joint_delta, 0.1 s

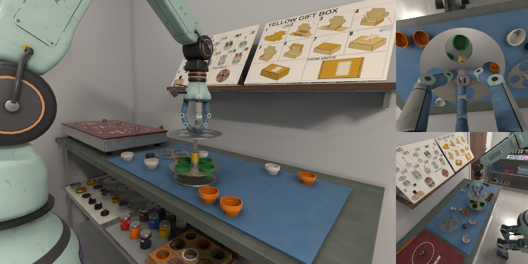R joints -5 12 104 -1 55 -47, 438 35 187, 0 0 -100, 61 79 0, 20, tips 0 -18 146, 16 9 146, -16 9 146. Torso joints 230. Base. Camera -63 -448 291, 72 68 -17, 69 -72 2

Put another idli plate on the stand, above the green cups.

R500506505500490500485t500517492i479487487m520489488 B500500500
